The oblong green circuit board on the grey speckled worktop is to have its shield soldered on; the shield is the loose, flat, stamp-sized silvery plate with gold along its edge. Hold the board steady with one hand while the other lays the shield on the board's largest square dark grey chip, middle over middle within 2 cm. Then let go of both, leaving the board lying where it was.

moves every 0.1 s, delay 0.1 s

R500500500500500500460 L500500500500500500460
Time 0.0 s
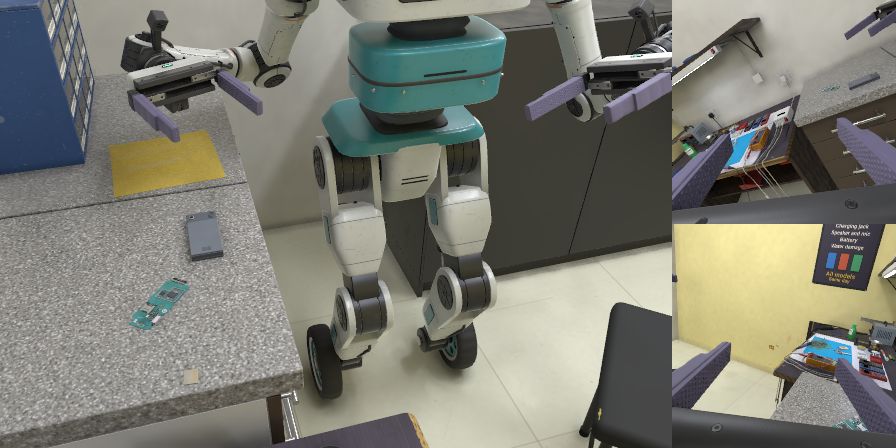C537 R456596447562507422422500438128e462615553 L579591441418516445453537580128e630627537

R499501497500500500460 L497502499501500501460
R498504491500500500460 L493504497503500502460
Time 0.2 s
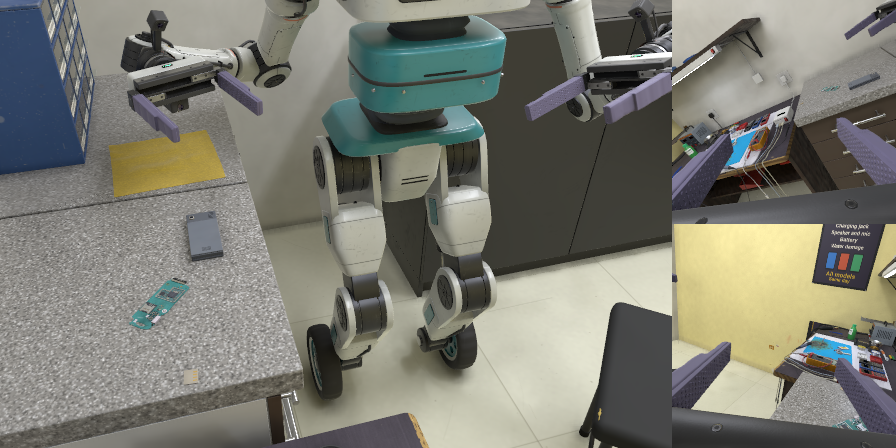C537 R456596447562507422422500438128e462615553 L579591441418516445453536580128e630627537

R497507483 L488507494505500504500
R496510476500500500460 L483510492508499505460
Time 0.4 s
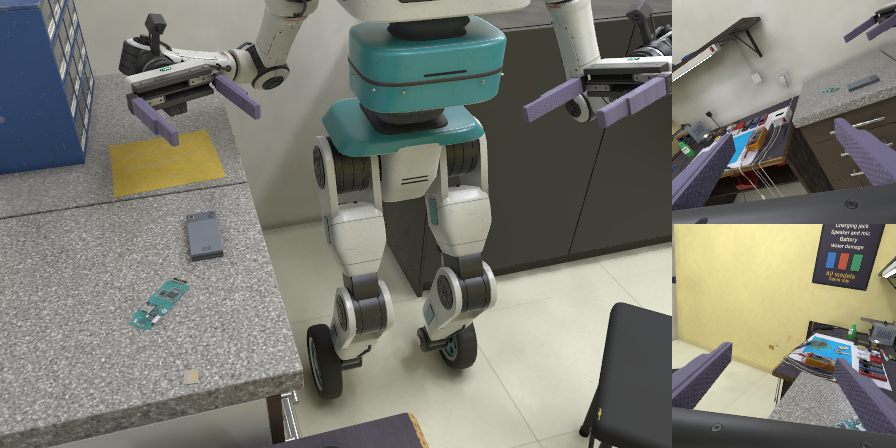C537 R455597444562507422422500438114e461615551 L577592440418516445452533581112e630627537

R494512472503503501467 L478513490510499507460
R492513471507508501500 L474515488512499509460
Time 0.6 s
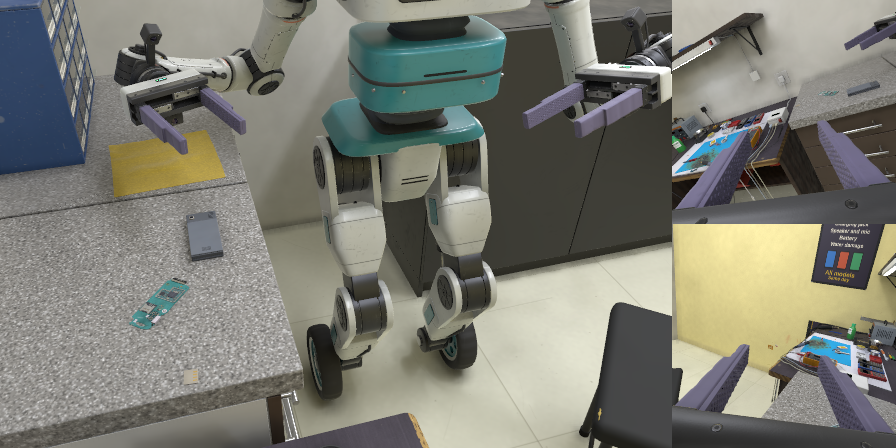C537 R454599438562507422422500438075e458617548 L573595438417516446450525583072e628628536

R493513474510511501500 L474515488514499510468
R493513477512513502500 L474515488515499510500e480506492
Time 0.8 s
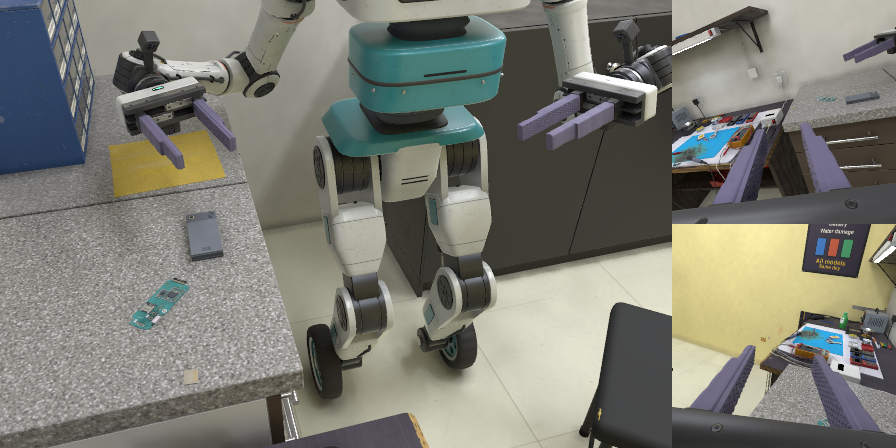C537 R452602432556513418418503444070e456617546 L567598435417515447448513585032e624629534

R493513479512514502500 L475515488515499510500e478505493
R493512481512513502500 L476514489514499510500e480504494
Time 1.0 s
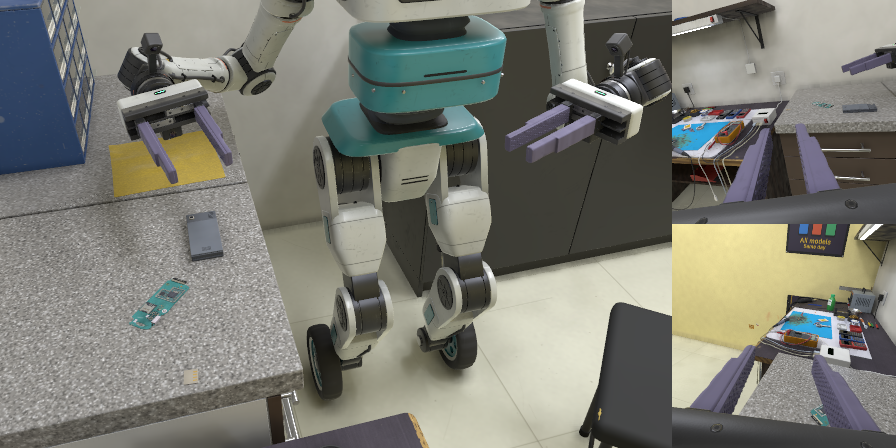C537 R451605427548521415412507453070e454616546 L561601433416514448447499585030e620631532

R493511483512513502500 L477513490514498510500
R493511484511513502500 L477513490515498510500
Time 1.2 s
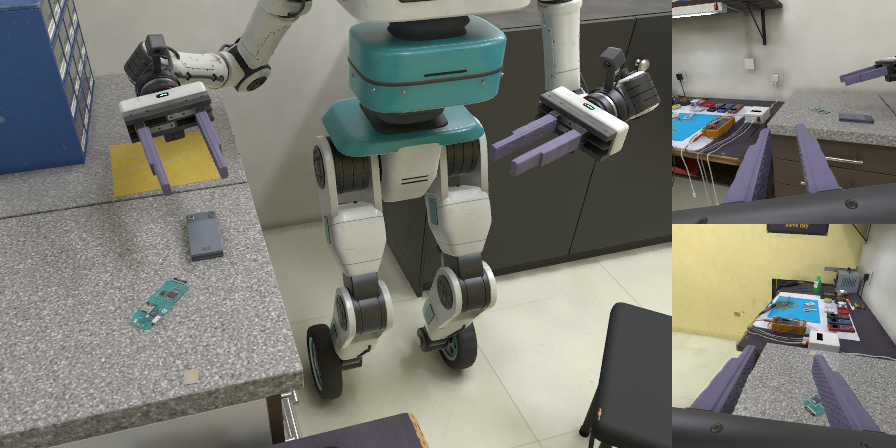C537 R449608423539530413408510462070e451614547 L556604430415513449447485584030e615631531

R493512484511513501500 L478513490514499510500
R494512484512513501500 L478513490514499510500
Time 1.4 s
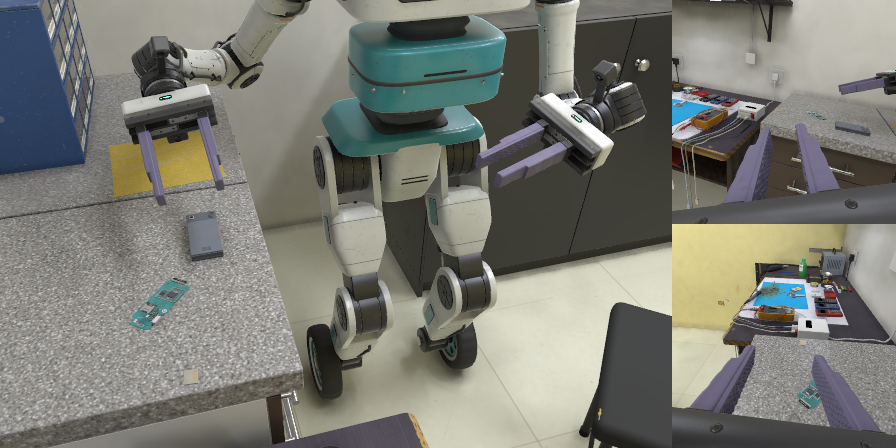C537 R448610419530538412405511472070e447613546 L550607428415512449448472581030e611632530

R494511485512513502500 L478513489514499509500
R493512486512513502500 L478512490514499509500
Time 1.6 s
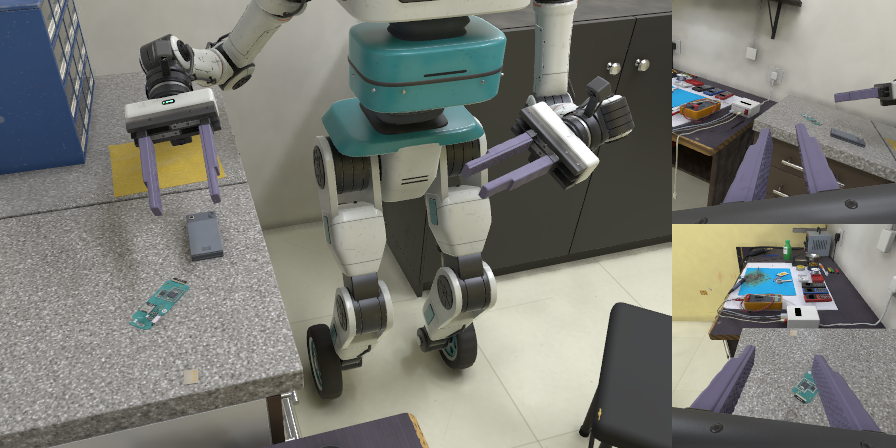C537 R446614415519548414402512485070e441612541 L544611425414511450451456575030e605633528

R493513487512513501500 L478512490515499510500e478500495
R492513487512513501500 L479513490515499510500e482500495
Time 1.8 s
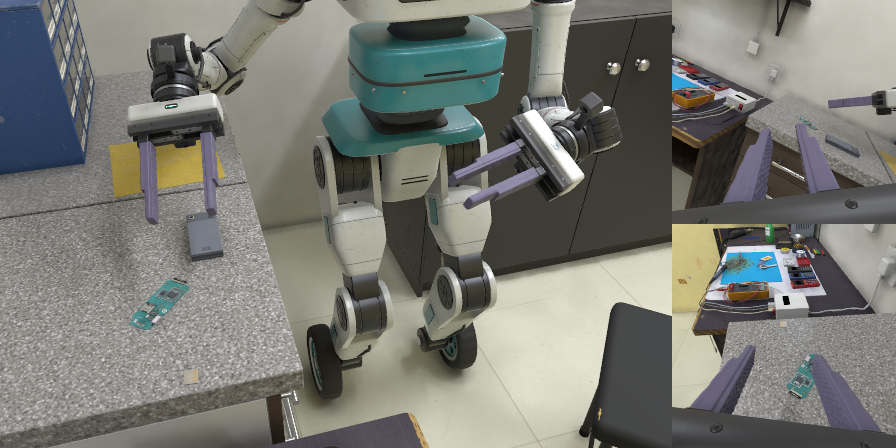C537 R445616412512554417401512493070e439612538 L541613423414510451453448571030e603633527

R492513487512513502500 L478512490514499510500e493500495
R493514487512514502500 L478512490514498510500e499499494
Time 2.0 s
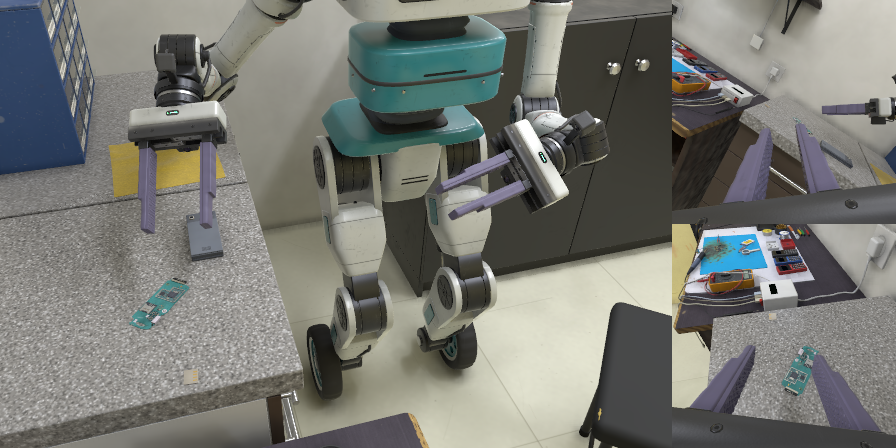C537 R444619409504561421401511504070e436613530 L536616421413509451458436564030e599633526

R493515488512514501500 L479512490514498510500e502498492
R494516489512513501500 L479512489514499510500e504498490
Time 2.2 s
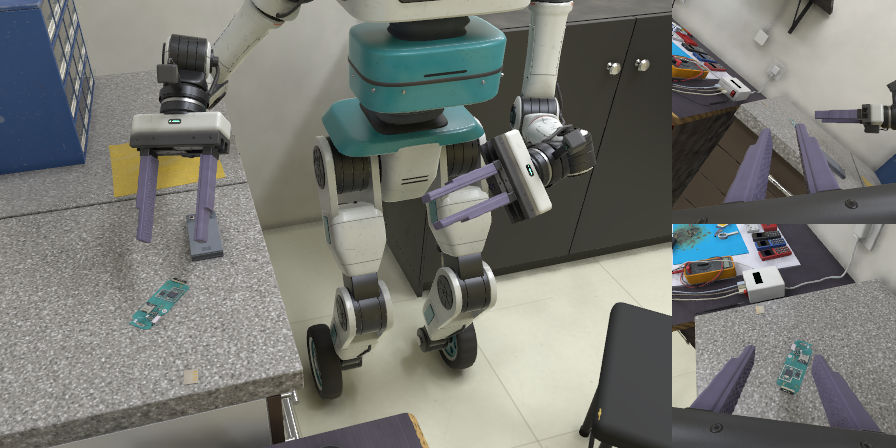C537 R442622407495568427402509516070e433613521 L530618419413507451462426556030e599632525

R494516490511511502500 L478512489514499510500e500498489
R495515491509510502500 L477512489514499510500e498497488
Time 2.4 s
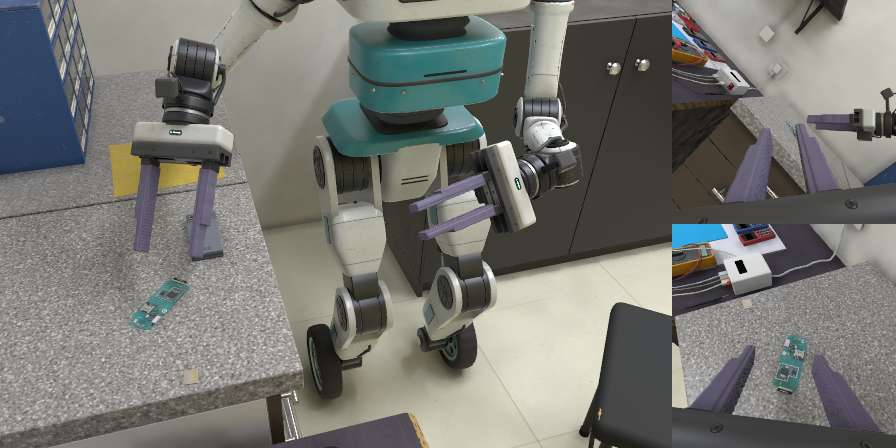C537 R441625404487575435404506526070e430612513 L526621416413506451468418547030e599632522

R496514494507509501500 L476512489514499510500e495497488
R497512496506507500500 L476513488515499510500e494496487
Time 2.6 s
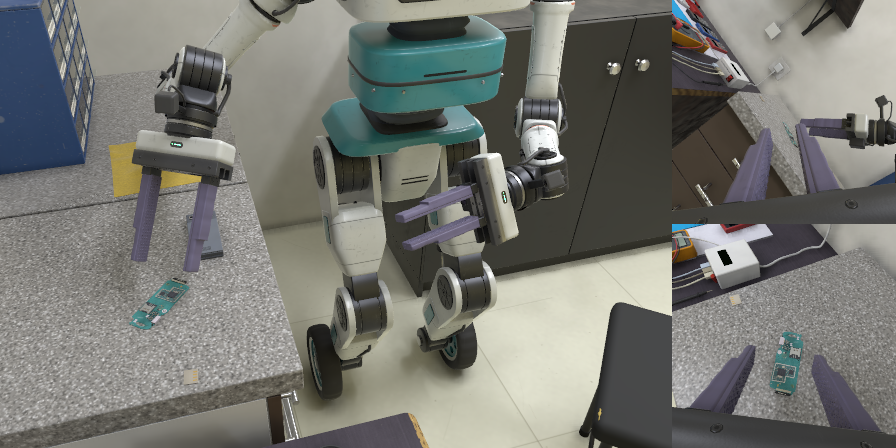C537 R440629402481578441406503533070e428611505 L520624414413504451475411538030e599631520

R498510498505504500500 L475513488515499510500e496495484
R499506499503503500500e495494493 L474513487514499510500e496494482
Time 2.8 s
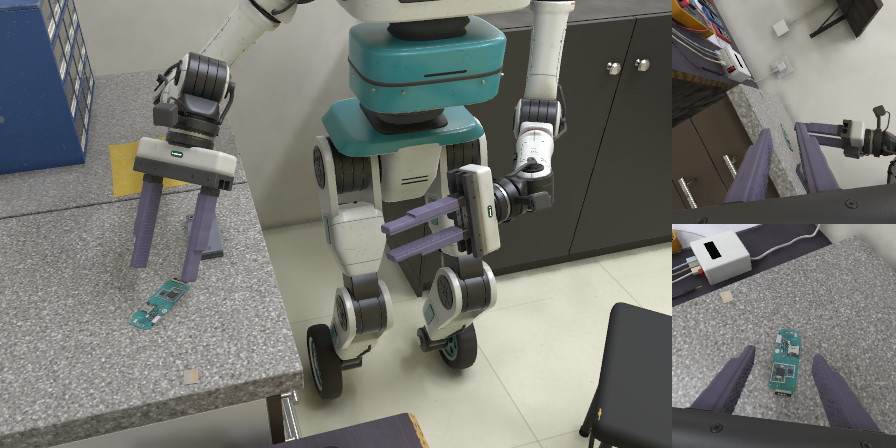C537 R439632402478581446408501538070e428611500 L513627410413502451484404524030e597630514

R499504499e494494497 L475513487513498509500e494493482
L477511488511499507500e491493484
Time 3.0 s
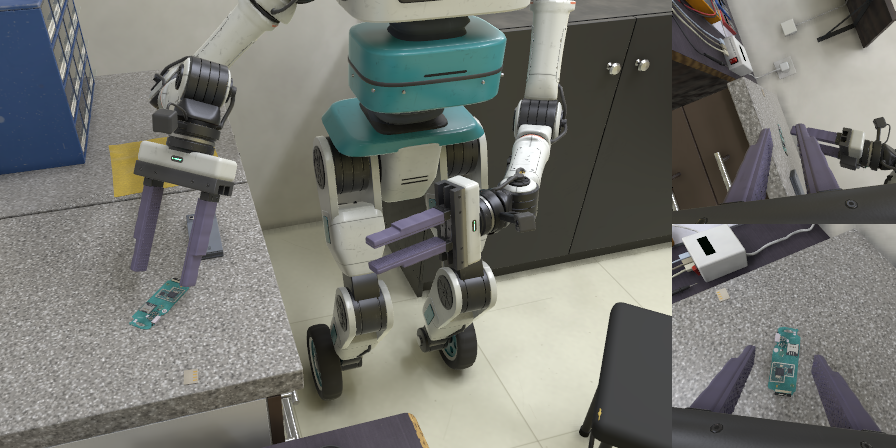C537 R439632401477582447408500540070e427610499 L509630408413501451490402516030e596629512

L480509490509499506500e491493485
L483507491508499505500
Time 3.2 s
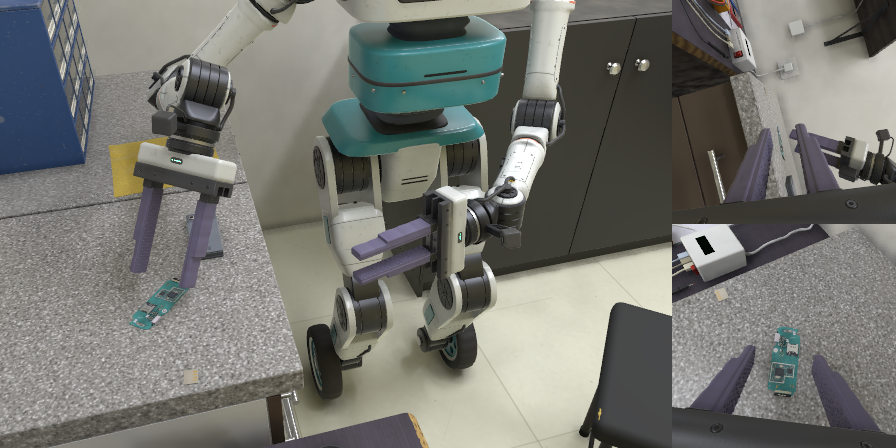C537 R439633401477582447408500540070e426609499 L504632406413500450495400508030e594627508

L488504493506499503500
L491502496504500502500
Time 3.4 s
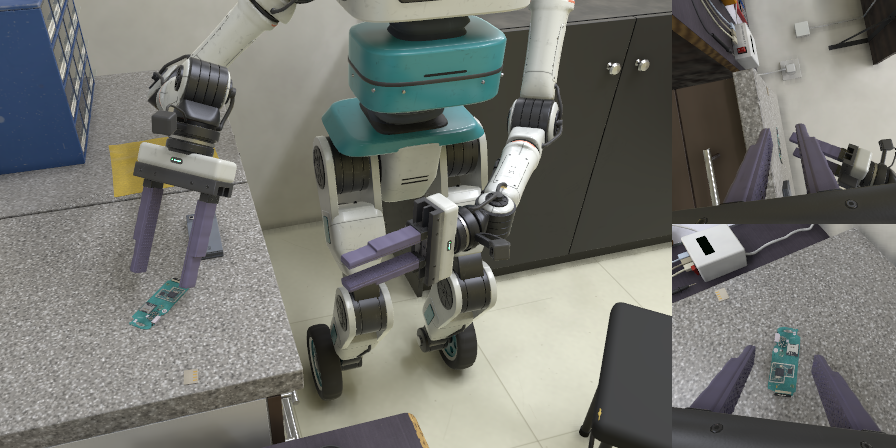C537 R439633401477582447408501540070e426609500 L500633404414500449499400502030e591625505

L495501497502500501500
hold
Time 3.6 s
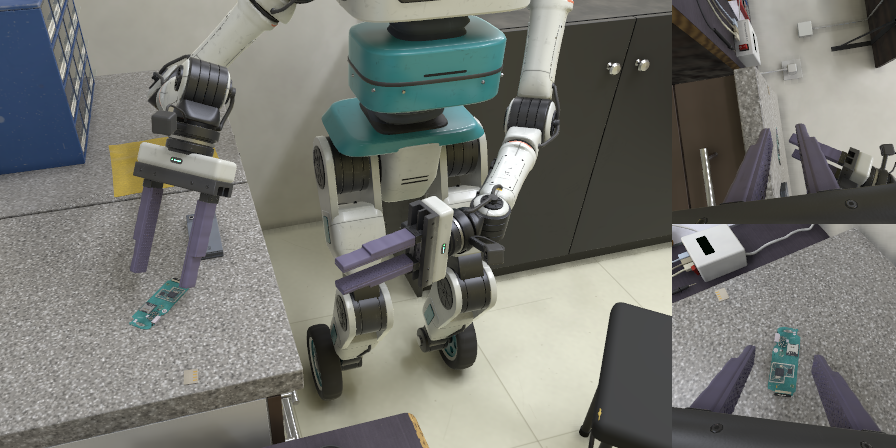C537 R439633401478582447408501540070e426609500 L499634403414500449500400500030e590625505

hold
R500500500500500501482
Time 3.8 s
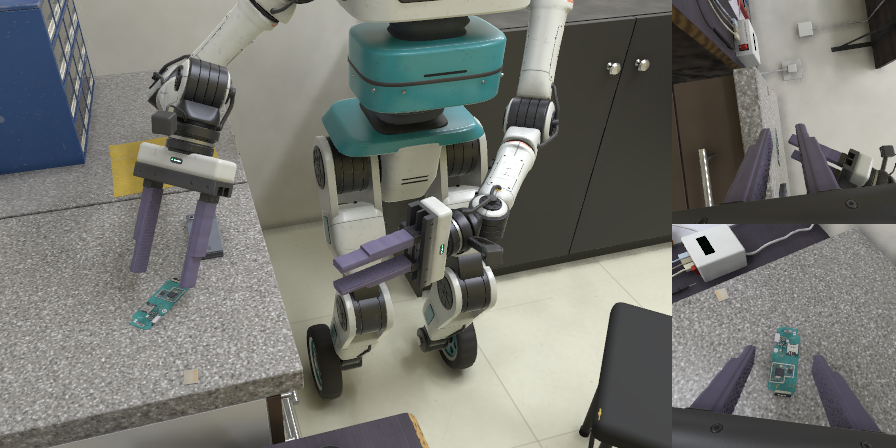C537 R439633401478582447408501540070e426609500 L499633403414500449500400500030e589625504

R500501500
R499503499500500500500
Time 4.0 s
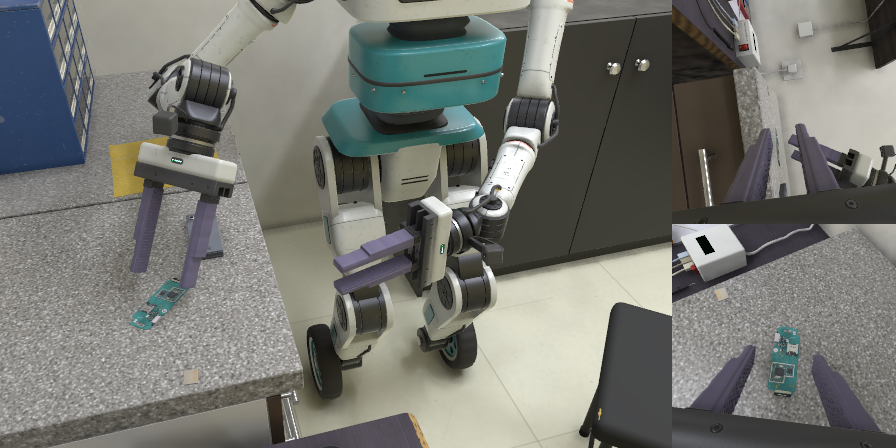C537 R439633401477582447408500540070e426609499 L499633403414500449500400500030e589625504

R499504498
R498505497
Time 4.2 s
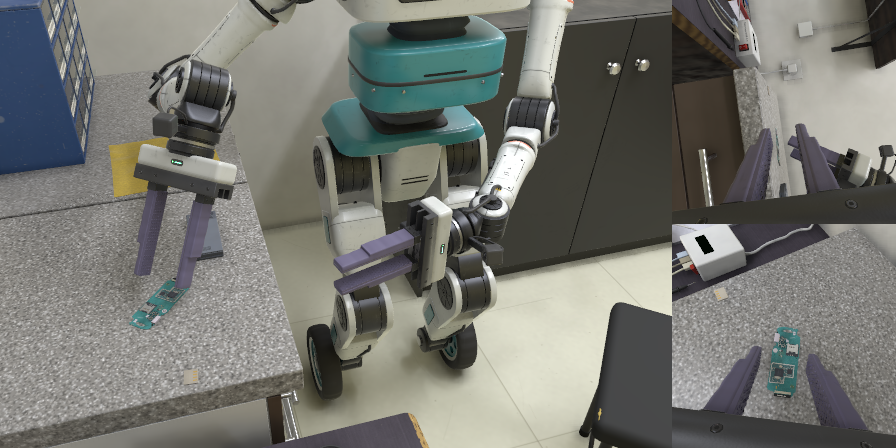C537 R438634401477582447408500540052e426609500 L499633403414500449500400500030e589625504

R498505498
R499505498
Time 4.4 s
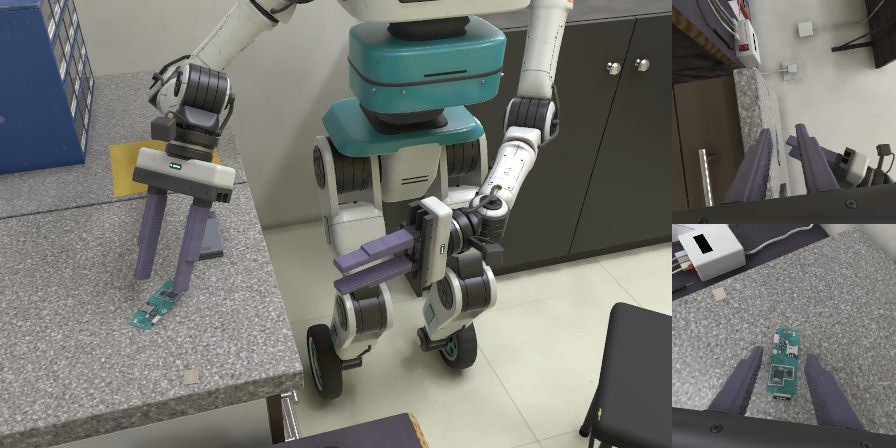C537 R438635400477582447408500540052e427609500 L499633403414500449500400500030e589625504

R499504498
R499504498
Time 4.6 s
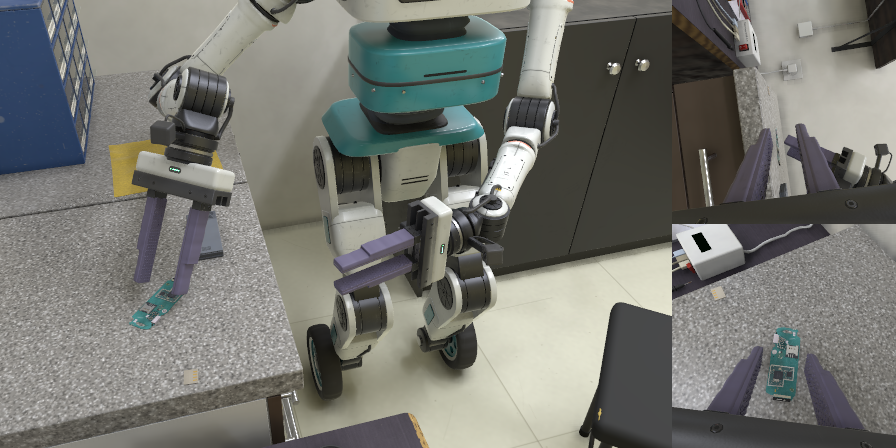C537 R438636400477582447408500540052e427609500 L499633403414500449500400500030e589625504

R499505498
R498505498
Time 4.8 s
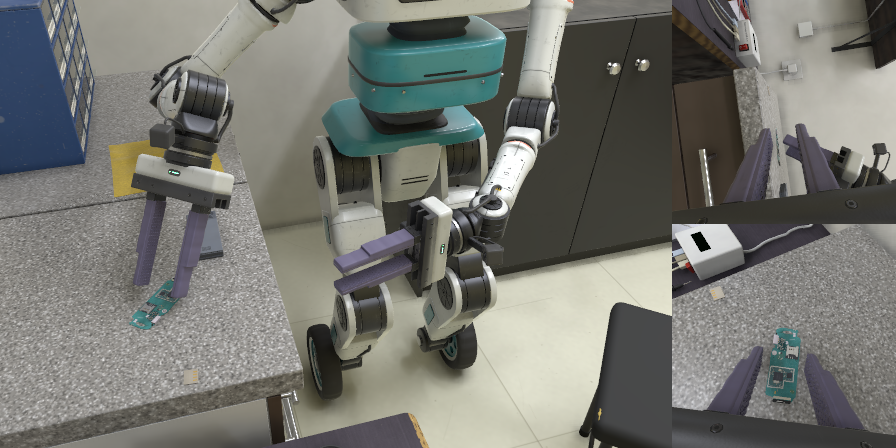C537 R437637399477582447408500540052e427610500 L499633403414500449500400500030e589625504

R498504498
R499504499
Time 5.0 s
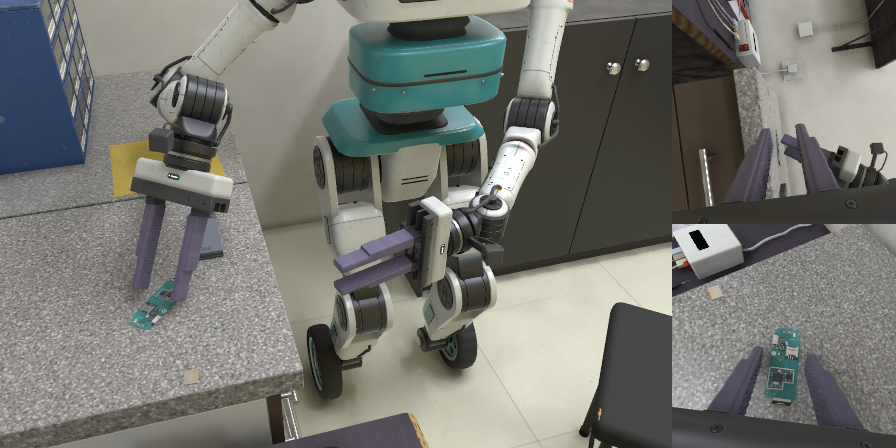C537 R437638399477582447408500540052e427610500 L499633403414500449500400500030e589625504

R499505499
R499505499
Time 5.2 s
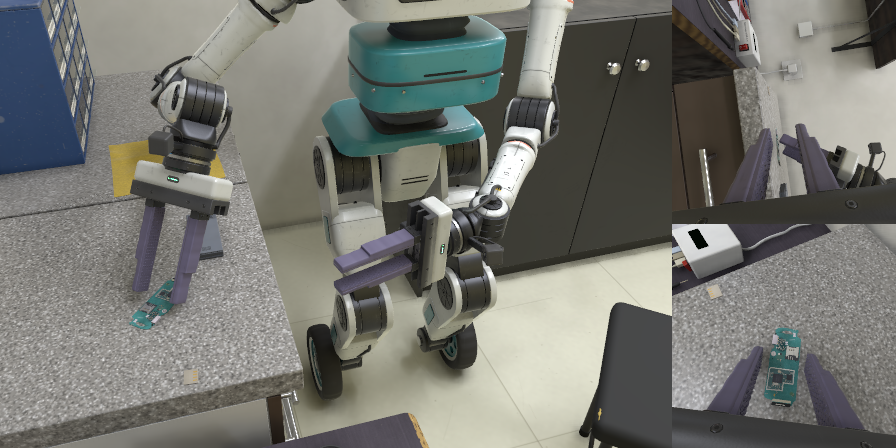C537 R437639399477582447408500540052e427610500 L499633403414500449500400500030e589625504

R499505499
R499505499
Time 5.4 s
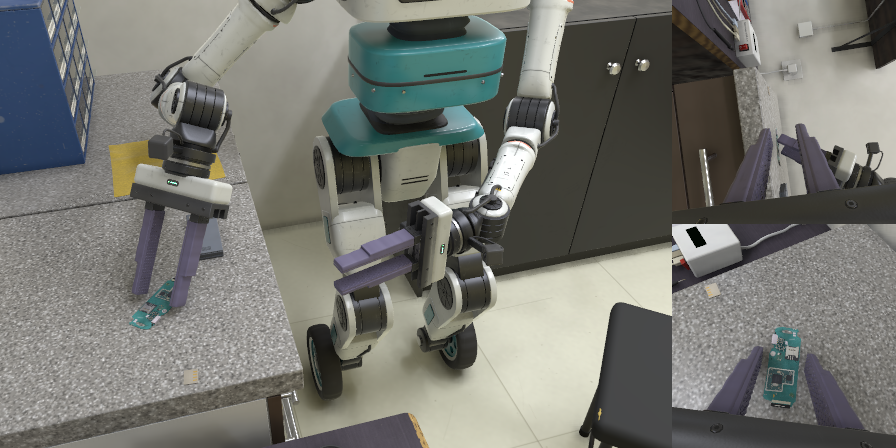C537 R437640398477582447408500540052e427610501 L499633403414500449500400500030e589625504

R500505499
R500505500
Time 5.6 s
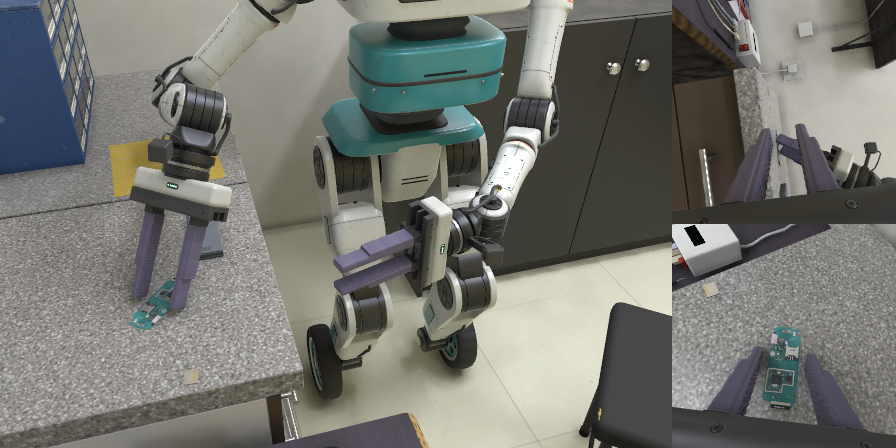C537 R437641398477582447408500540052e428610501 L499633403414500449500400500030e589625504

R500500500
hold
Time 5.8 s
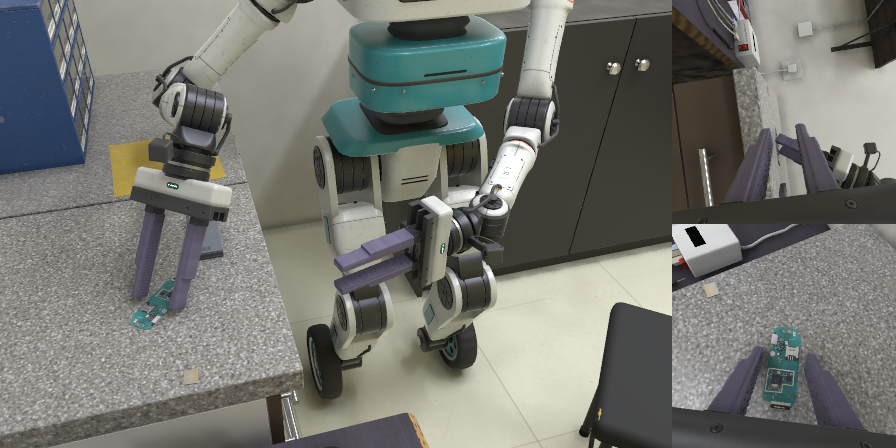C537 R437641398477582447408500540052e428610501 L499633403414500449500400500030e589625504

hold
hold
hold
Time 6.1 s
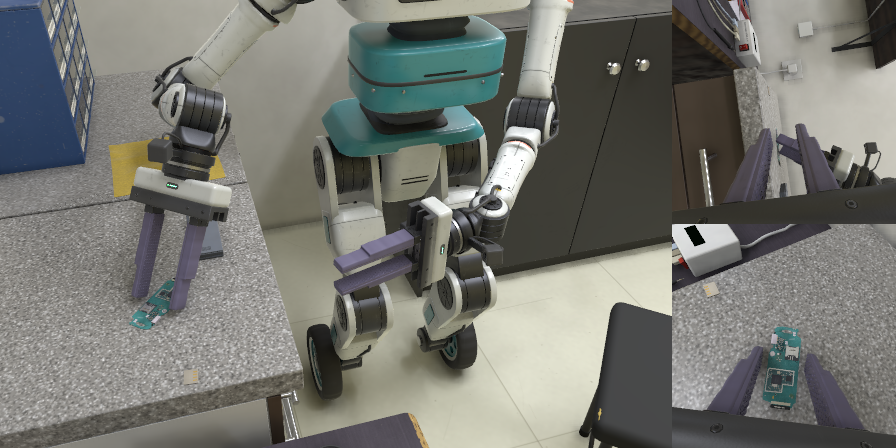C537 R437641398477582447408500540052e428610501 L499633403414500449500400500030e589625504

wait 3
R500501500
hold
hold
R500501500501500500496
hold
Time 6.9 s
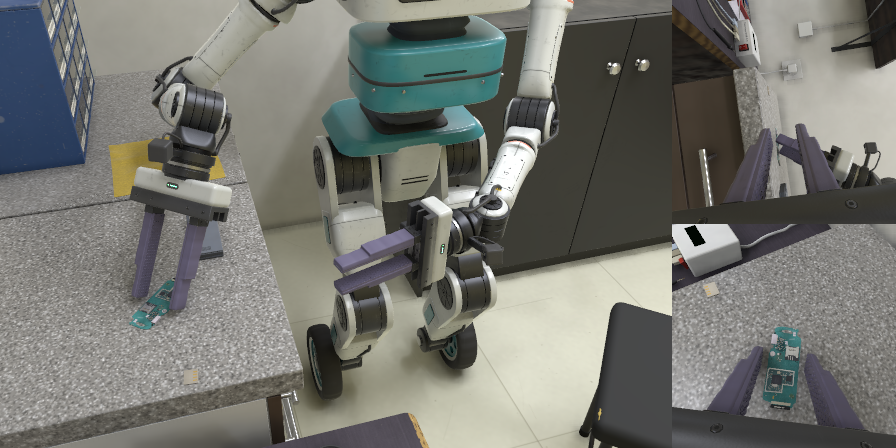C537 R437641398477582447408500540052e428610501 L499633403414500449500400500030e589625504

R500501500500500500500
R500501500500500500496
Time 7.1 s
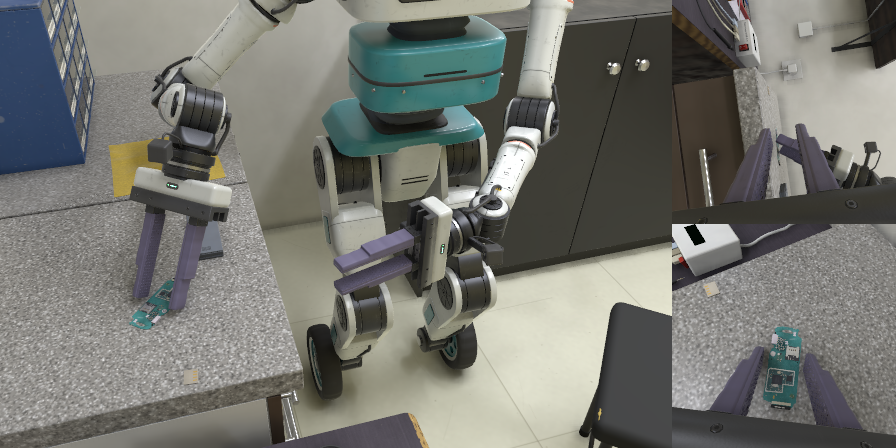C537 R437641398477582447408500540048e427610500 L499633403414500449500400500030e589625504

R500501500500500500496
R500501500500500500496
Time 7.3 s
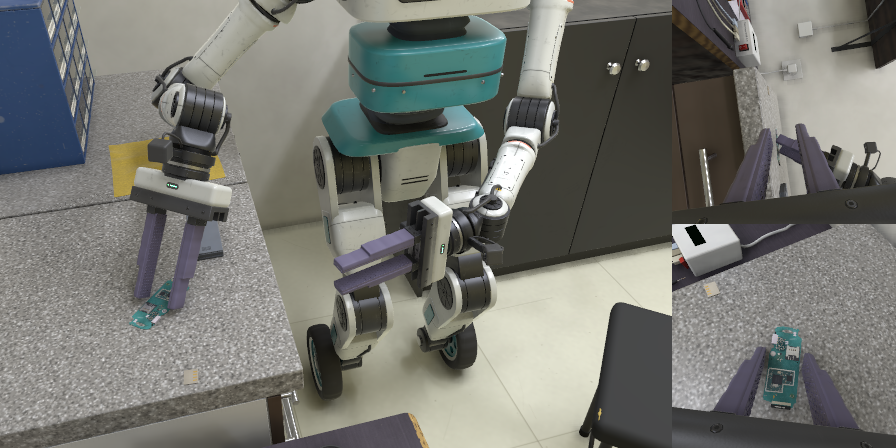C537 R437641398477582447408500540044e428610501 L499633403414500449500400500030e589625504

hold
R500501500500500500496
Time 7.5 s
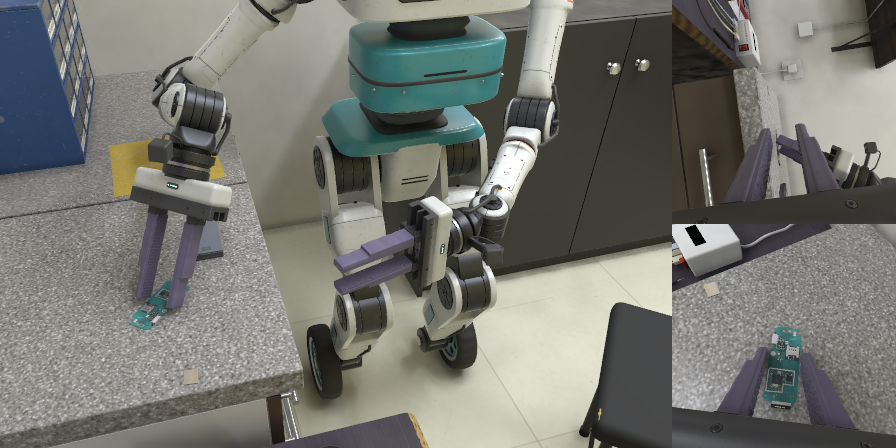C537 R437641398477582447408500540041e428610501 L499633403414500449500400500030e589625504

hold
R500501500500500500496
